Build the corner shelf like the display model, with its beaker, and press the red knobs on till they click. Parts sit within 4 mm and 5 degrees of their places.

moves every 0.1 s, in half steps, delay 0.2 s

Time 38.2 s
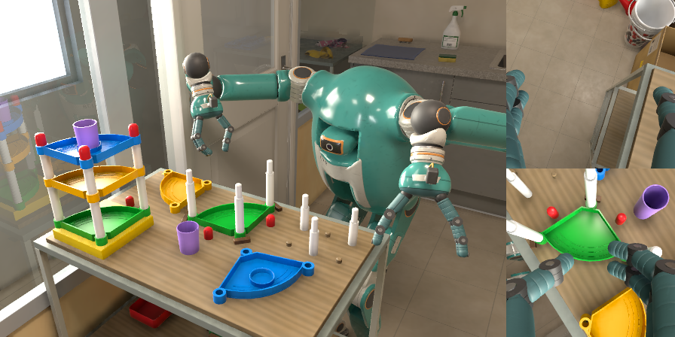C527 R467639547522588458412499453034t500474645i512526647m488525646e460622637 L575631428485582445403500526126t500575645i512426647m488426647e648606490

R416552522509496505500
R426562532509494505500
R434568539509494505500e496514518
R439570542509494505500
R447564540509494505500
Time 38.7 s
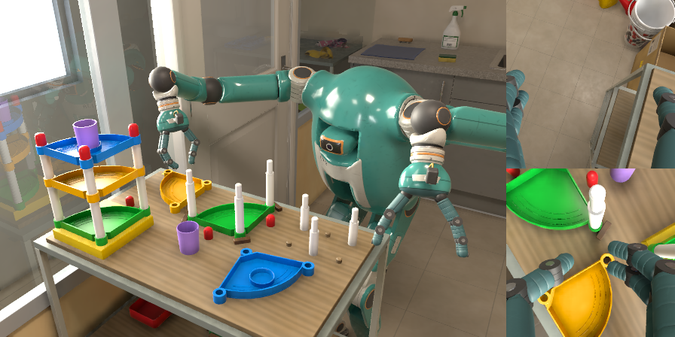C527 R445653553520592467415500448034t500474645i512526647m488525646e460625638 L575631428485582445403500526126t500575645i512426647m488426647e648606490

R456556534506496506500
R468542525504498505500
R478526517503498502500
R490512508
R497504501502500501500
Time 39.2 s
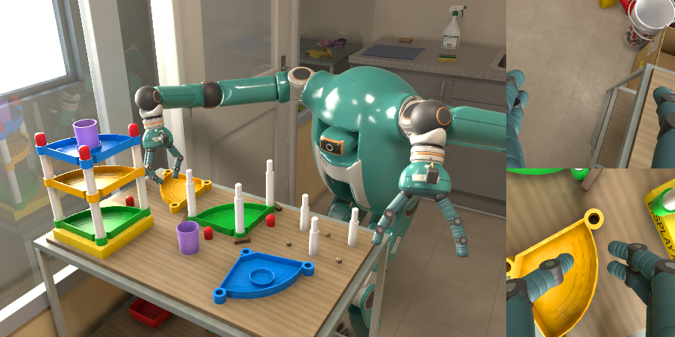C527 R432668562518595474417500444034t500474645i512526647m488525646e460629640 L575631428485582445403500526126t500575645i512426647m488426647e648606490

hold
hold
R493526503t500503500i500496499m500497500
R487550506t500508498i500492498m500494499
R490556505t500502500i500496499m500498500
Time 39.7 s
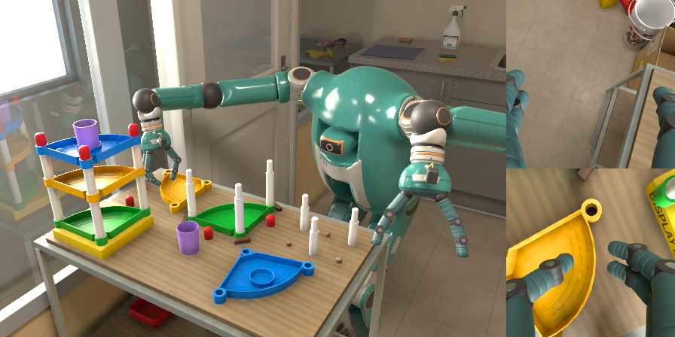C527 R431669563517595474417500444034t500474645i512526647m488525646e460630640 L575631428485582445403500526126t500575645i512426647m488426647e648606490

R497548501t500509497i500493498m500493498
R500536500t500519493i500485495m500485495
R500524500t500503500i500498500m500498500
Rt500491503i500506502m500506502
hold
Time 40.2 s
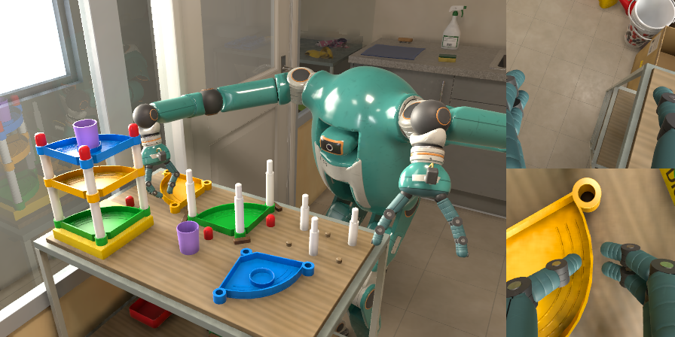C527 R430682564518595475417500444006t500490641i512512643m488513643e460635641 L575631428485582445403500526126t500575645i512426647m488426647e648606490

R500500500i500506502
Rm500502501
Rt500503501i500497501m500497501
R498502499i500495500m500496500
R498504499500502500500t500504500m500495500
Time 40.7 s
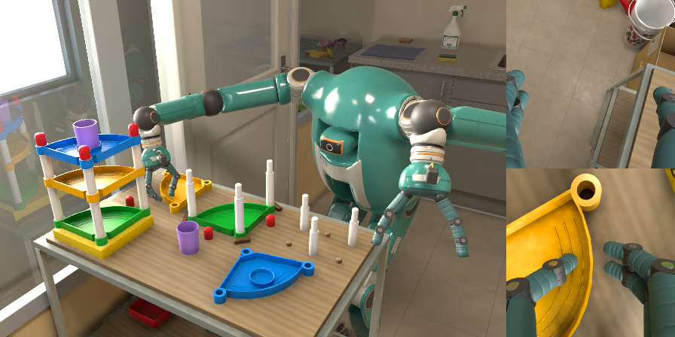C527 R430683564517595475417500444026t500478645i512521647m488521647e460636641 L575631428485582445403500526126t500575645i512426647m488426647e648606490

R500506500t500504499i500496499m500496499
Rt500511496i500491497m500491497
R500504500t500504499i500497499m500497499
R500506500t500508497i500494498m500494498
R500506500t500495502i500504502m500504502
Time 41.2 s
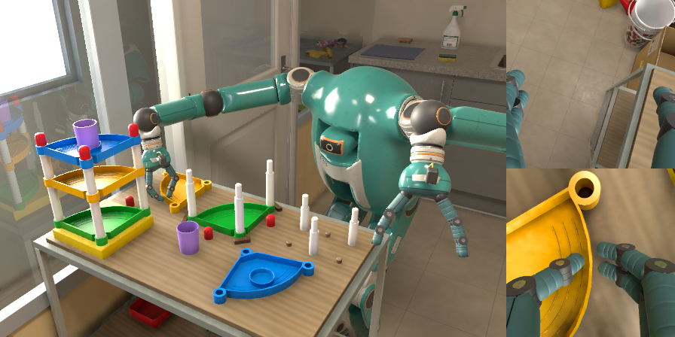C527 R430684564517595474417500444007t500488643i512512645m488512645e460636641 L575631428485582445403500526126t500575645i512426647m488426647e648606490

R500504500m500504502
R500504500
R500500500t500496502m500503501
Rt500496502m500503501
R500502500t500496502i500501500
Rm500501500
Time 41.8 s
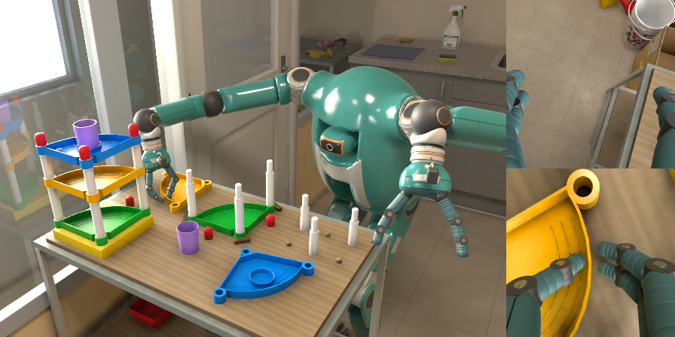C527 R430684564517595474417500444014t500485645i512515647m488515646e461636641 L575631428485582445403500526126t500575645i512426647m488426647e648606490

Rt500496501
hold
Rt500504501i500494500m500495500
R500502500t500504500
R500500500t500505500i500494500m500495500
R500502500t500506500i500494500m500495500
Rt500506500i500494500m500495500
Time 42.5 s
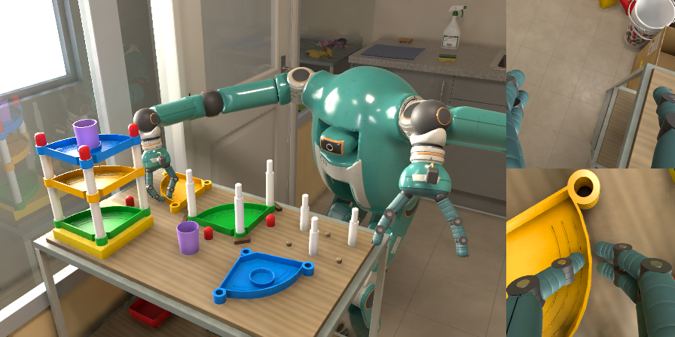C527 R430684564517595474417500444008t500486646i512511647m488512647e461636641 L575631428485582445403500526126t500575645i512426647m488426647e648606490

Rt500505500i500495500m500495500
Rt500505500i500499500m500494500
Rt500510495i500491496m500493497
Rt500523486i500480489m500483490
Rt500531477i500473483m500476484
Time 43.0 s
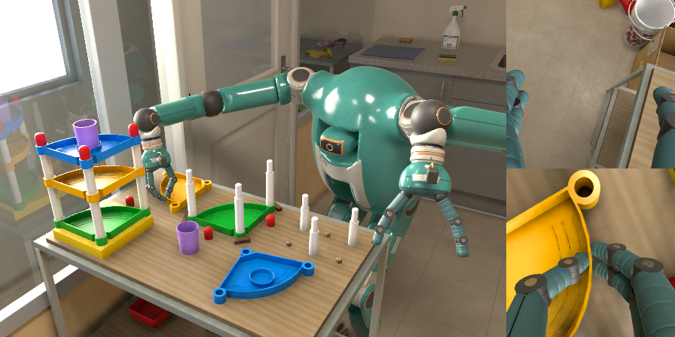C527 R430684564517595474417500444000t500492646i512507647m488507647e460636641 L575631428485582445403500526126t500575645i512426647m488426647e648606490

Rt500525484i500478488m500481489
R500496500t500523486i500479489m500482491
R500482500
R501462498500502500500
R504436498500508500500
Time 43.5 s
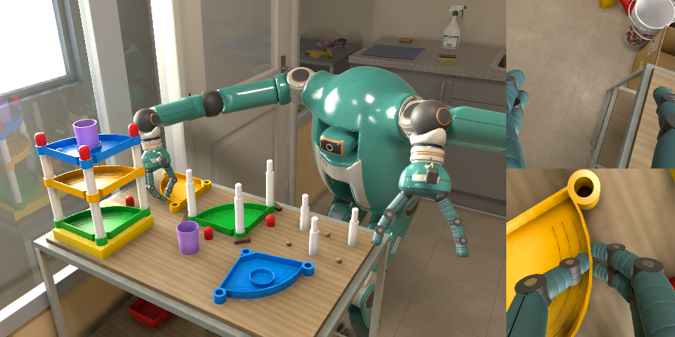C527 R430683564517595474417500444000t500493645i512506646m488507646e460636641 L575631428485582445403500526126t500575645i512426647m488426647e648606490

R509418496500518500500t500525484i500478488m500480489
R519404488500526500500t500528481i500475486m500477487
R528402482501532498500t500531477i500473483m500474484
R532398478500534500500
R538402476500534500500
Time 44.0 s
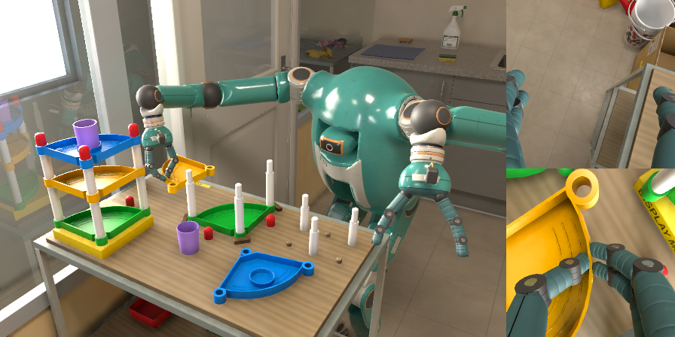C527 R433661561512595471408500461000t500493645i512505646m488507646e460627641 L575631428485582445403500526126t500575645i512426647m488426647e648606490

R543404472501534498500e505448480
R546410467501534498500
R553416462501534498500
R564428457501534498500
R573442449500534500500
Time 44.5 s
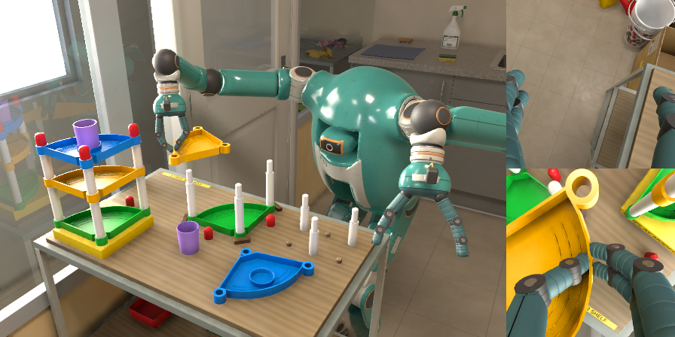C527 R445635552502595469400500492000t500493644i512505646m488506646e461614635 L575631428485582445403500526126t500575645i512426647m488426647e648606490

R580460441500536500500
R584478439501536498500
R587492438501534498500
R588502437500534500500e532482440
R588508437500534500500e538478439
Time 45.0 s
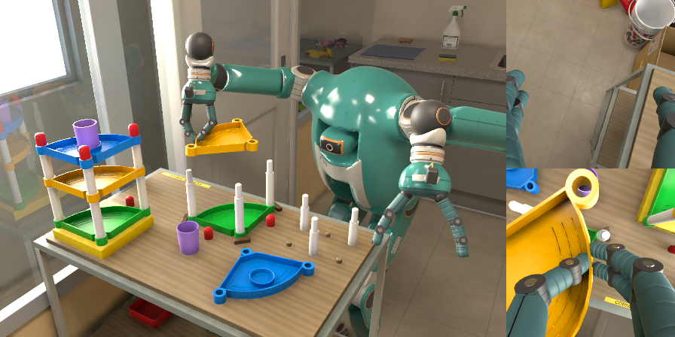C527 R467626537492595470403500525000t500493644i512505646m488506646e467607619 L575631428485582445403500526126t500575645i512426647m488426647e648606490

R587514438501534498500e543476437
R584524439499534497500e545482438
R576530445498532499500
R563528454500528500500
R545520469500520500500
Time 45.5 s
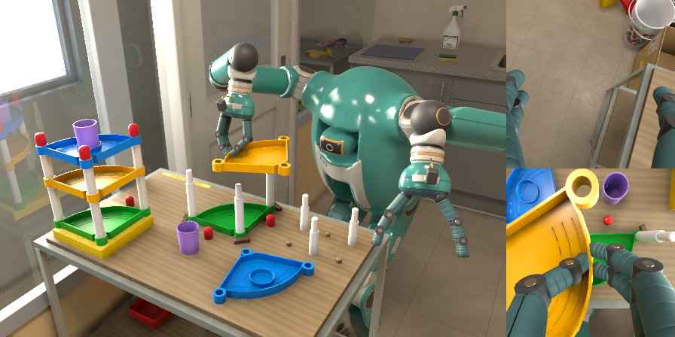C527 R490631520483595474416500554000t500493644i512505646m488506646e479603602 L575631428485582445403500526126t500575645i512426647m488426647e648606490

R528514482498512499500
R512506491
hold
hold
hold
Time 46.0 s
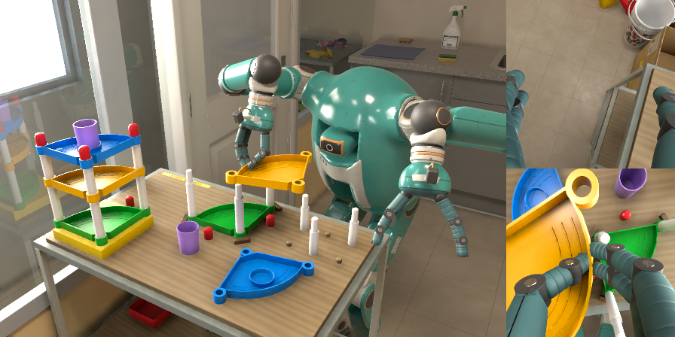C527 R497634515481595475422500562000t500493644i512505646m488506646e484603596 L575631428485582445403500526126t500575645i512426647m488426647e648606490

B500502494
B501508480
B503514462
B505519448
B506522440
B505523437
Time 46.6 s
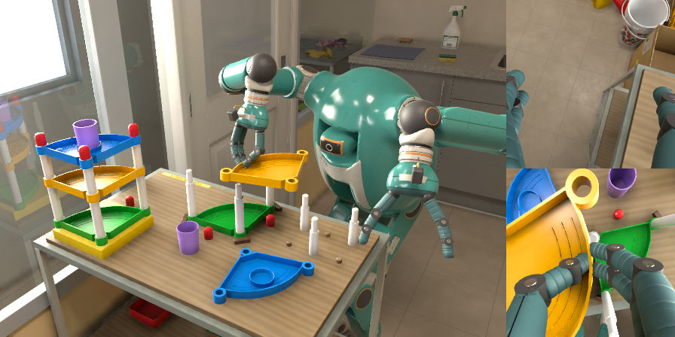C527 R491634520479595477427500568000t500493644i512505646m488506646e485603603 L562631427481582446406500533126t500575645i512426647m488426647e637606480

B505522441
B504518451
B503512465
B501506483
hold
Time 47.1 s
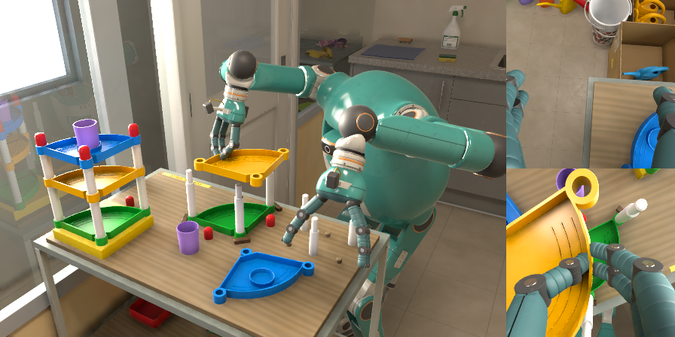C527 R477634532475595482443500582000t500493644i512505646m488506646e488603615 L527631426470582451415500552126t500575645i512426647m488426647e613606463

hold
hold
hold
R486514519499502497500
R474524543496504495500
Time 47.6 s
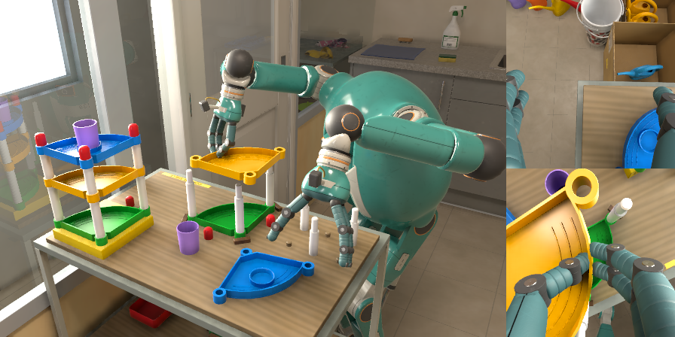C527 R476634534474595482444500583000t500493644i512505646m488506646e488603615 L524631427469582452416500554126t500575645i512426647m488426647e613606463

R470528550494504494500
R475524541496504495500
R483518527
R490510517499502497500
R495508509
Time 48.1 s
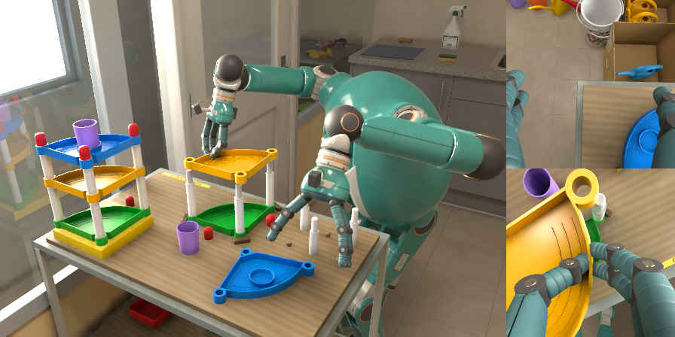C527 R470640543477595480447505585000t500493644i512505646m488506646e482610626 L524631427469582452416500554126t500575645i512426647m488426647e613606463

R498510503
R500514500
R501516498
R501520498
R500524500
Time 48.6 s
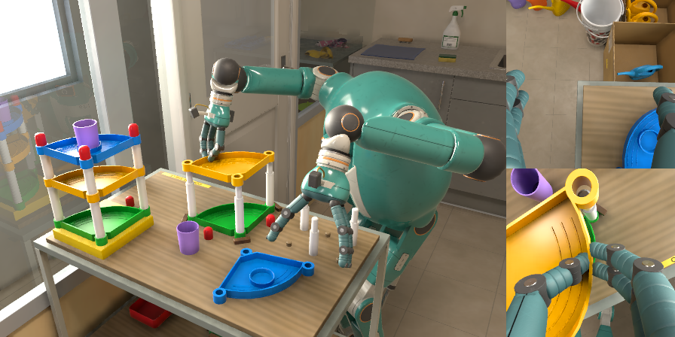C527 R469644545478595480448505585000t500493644i512505646m488506646e482612628 L524631427469582452416500554126t500575645i512426647m488426647e613606463

R500528500
R500530500
R500528500
R500520500
R500512500
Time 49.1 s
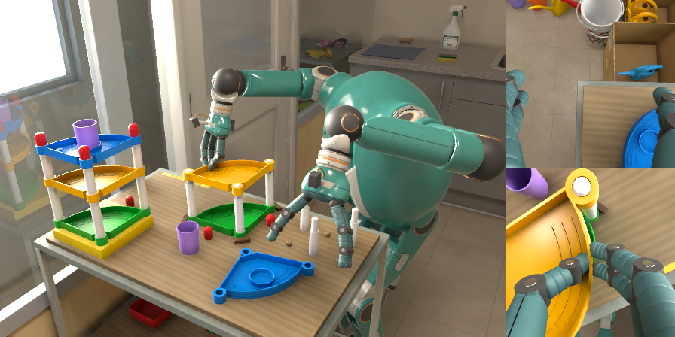C527 R469651545478595480447505585000t500493644i512505646m488506646e481616629 L524631427469582452416500554126t500575645i512426647m488426647e613606463

hold
hold
hold
Rt500517491i500486493m500486493
R500500500t500500501i500499500m500499500e501492503
